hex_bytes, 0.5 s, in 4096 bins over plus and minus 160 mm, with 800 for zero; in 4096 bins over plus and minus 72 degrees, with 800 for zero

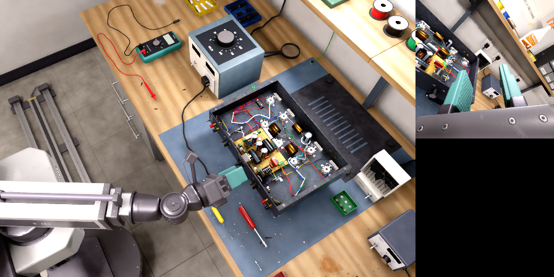R 67 838 350, 87 2 50, 26 -87 -42, 42. Camera 1139, -1 88 48, 100 1 0

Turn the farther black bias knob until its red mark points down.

6C05D480C8008008008D3
